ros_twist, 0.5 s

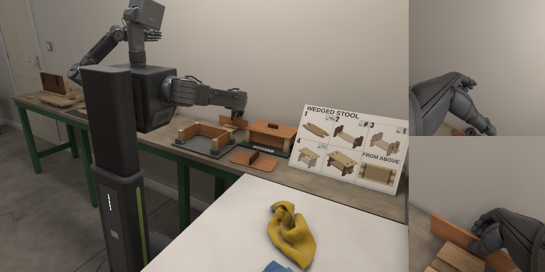R 730 -82 70, 11 32 -94, 99 -2 11, 20, tips 12 23 105, 20 55 105, 5 56 105, -8 34 55, -18 33 50. L 436 252 564, 38 -92 -9, -92 -39 1, 81, tips 13 10 103, 18 -89 104, 3 -89 105, -11 -90 102, -24 -88 86. Base. Camera -702 -812 617, 77 51 -39, 55 -83 0

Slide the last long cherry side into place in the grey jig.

right_twist: {linear: {x: 0.001, y: -0.001, z: -0.004}, angular: {x: 0.00, y: 0.00, z: 0.00}}
right_gripper: {position: 0.014}
right_thumb: {thumb_x: 0.002, thumb_y: 0.013, thumb_z: 0.002}
right_index: {index_x: -0.004, index_y: -0.012, index_z: 0.002}
right_middle: {middle_x: -0.004, middle_y: -0.012, middle_z: 0.002}
right_ring: {ring_x: 0.000, ring_y: 0.000, ring_z: 0.000}
right_little: {little_x: 0.000, little_y: 0.000, little_z: 0.000}
left_twist: {linear: {x: 0.000, y: 0.000, z: 0.000}, angular: {x: 0.00, y: 0.00, z: 0.00}}
left_gripper: {position: 0.081}
left_thumb: {thumb_x: 0.000, thumb_y: 0.000, thumb_z: 0.000}
left_index: {index_x: 0.000, index_y: 0.000, index_z: 0.000}
left_middle: {middle_x: 0.000, middle_y: 0.000, middle_z: 0.000}
left_ring: {ring_x: 0.000, ring_y: 0.000, ring_z: 0.000}
left_little: {little_x: 0.000, little_y: 0.000, little_z: 0.000}
cmd_vel: {linear: {x: 0.000, y: 0.000}, angular: {z: 0.000}}
